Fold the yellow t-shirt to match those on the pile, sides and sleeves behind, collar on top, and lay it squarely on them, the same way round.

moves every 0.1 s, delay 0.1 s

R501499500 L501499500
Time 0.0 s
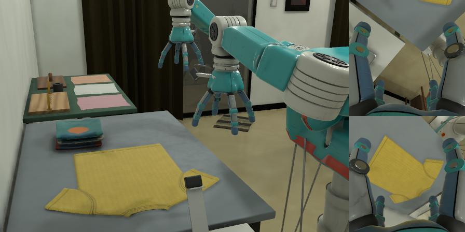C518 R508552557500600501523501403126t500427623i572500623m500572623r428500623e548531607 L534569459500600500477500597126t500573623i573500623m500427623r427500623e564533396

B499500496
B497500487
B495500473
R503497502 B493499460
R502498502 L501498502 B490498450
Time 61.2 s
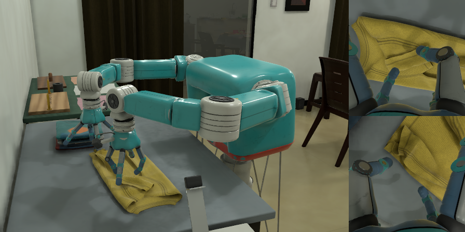C518 R433616537500600500545500411062t500462623i595500610m500537623r404500608e447567609 L468616482500600500400500509043t500528623i596500608m500472623r410500614e530564445

R497497495 L497498497500515500500
R498497496 L497498497500514500500
R498497497 L497498497500512500500
R498497497 L498498497500511500500
R498498497 L499498498500509500500
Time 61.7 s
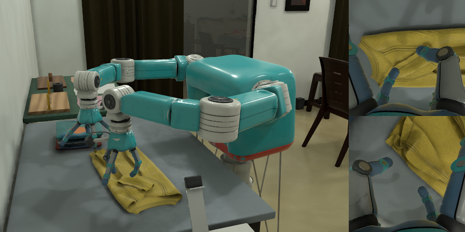C518 R431615535500600500545500411062t500462623i595500610m500537623r404500608e448567606 L466615480500600500407500536043t500528623i596500608m500472623r410500614e529564445

R499498498 L499498499500507500500
R499498499 L499498499500505500500
R500498499 L500498500500503500500
hold
hold
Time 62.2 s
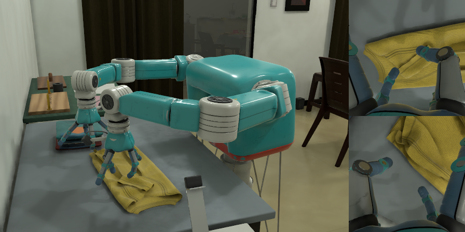C518 R430615534500600500545500411062t500462623i595500610m500537623r404500608e449566604 L465615479500600500412500547043t500528623i596500608m500472623r410500614e529564445

L501499500
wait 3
R501500500 L502500500
R501502500 L503502499
R502505500 L504504498500499500500
R502508500 L505506497500498500500
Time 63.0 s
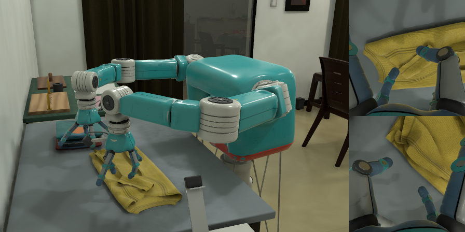C518 R430616533500600500545500411062t500462623i595500610m500537623r404500608e449567604 L466616479500600500412500547043t500528623i596500608m500472623r410500614e529565445

R502509500 L506508497500498500500
R503509500 L506509498500498501500
R504509500 L506509499500498501500
R504510501 L506509500
R504510501 L505509502
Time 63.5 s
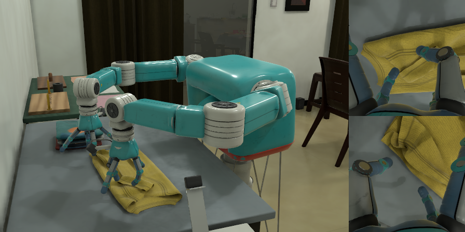C518 R431621533500600500545500411062t500462623i595500610m500537623r404500608e449570604 L468621478500600500410500544043t500528623i596500608m500472623r410500614e532567443

R505509502 L505509505
R507508503 L505508507
R508506504 L504506508e497501502
R509503504 L504503509e497499502
R509500504 L505500510
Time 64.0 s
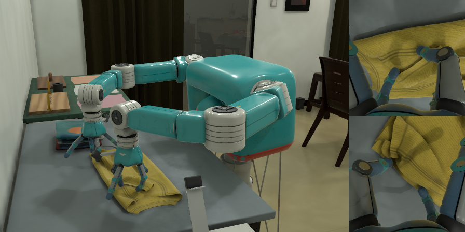C518 R434627534500600500545500411062t500462623i595500610m500537623r404500608e448573606 L471626480500600500410500543043t500528623i596500608m500472623r410500614e532569443

R508499504 L505499509
R508499504 L505498509
R509499504 L505499510
R509499504 L505499510
R509499504500500499500 L506499511
